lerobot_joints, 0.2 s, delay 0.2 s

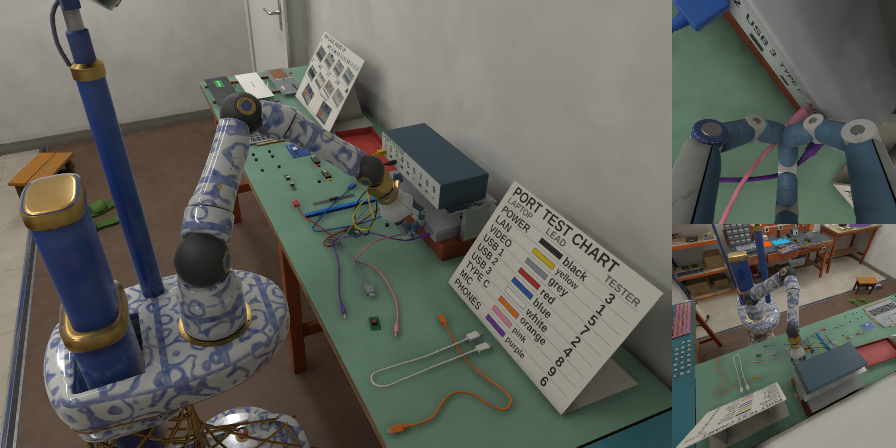R joints -62 51 -61 107 82 30 20, 620 139 861, 53 1 -85, 36 -91 21, 0, tips 0 -7 134, 6 4 131, -6 8 135. Torso joints 474. Base. Camera 26 -916 1722, 27 77 -57, 94 -35 -3
{"j1.pos": -61.8, "j2.pos": 50.9, "j3.pos": -61.4, "j4.pos": 107.4, "j5.pos": 81.5, "j6.pos": 30.5, "j7.pos": 20.4, "grip.pos": 0, "thumb_x.pos": 0.0, "thumb_y.pos": -6.6, "thumb_z.pos": 134.1, "index_x.pos": 5.7, "index_y.pos": 3.9, "index_z.pos": 131.3, "middle_x.pos": -5.9, "middle_y.pos": 7.6, "middle_z.pos": 135.1, "t1.pos": 473.5, "forward.pos": 0.0, "left.pos": 0.0, "turn_left.pos": 0.0}

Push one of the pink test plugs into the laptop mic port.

{"j1.pos": -60.2, "j2.pos": 51.9, "j3.pos": -60.8, "j4.pos": 105.4, "j5.pos": 81.5, "j6.pos": 30.9, "j7.pos": 20.7, "grip.pos": 13, "thumb_x.pos": 0.0, "thumb_y.pos": 14.3, "thumb_z.pos": 115.1, "index_x.pos": -16.4, "index_y.pos": -9.2, "index_z.pos": 108.2, "middle_x.pos": 19.0, "middle_y.pos": -11.5, "middle_z.pos": 104.1, "t1.pos": 473.5, "forward.pos": -0.2, "left.pos": 0.0, "turn_left.pos": 0.0}
